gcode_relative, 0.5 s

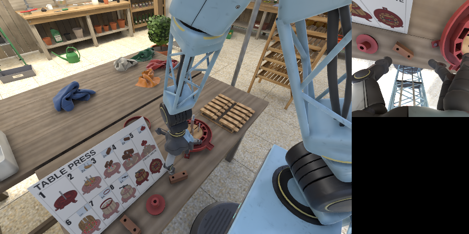R 442 70 123, -8 -3 -100, 11 -99 2, 95, tips 0 -60 176, 30 124 157, 0 58 178, -30 125 157. Camera 219 372 744, 46 -55 -70, -76 -65 2

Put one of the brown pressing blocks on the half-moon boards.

G91 G1 X-12.4 Y20.3 Z-45.1 A-0.9 B3.0 C-31.9 S95.8
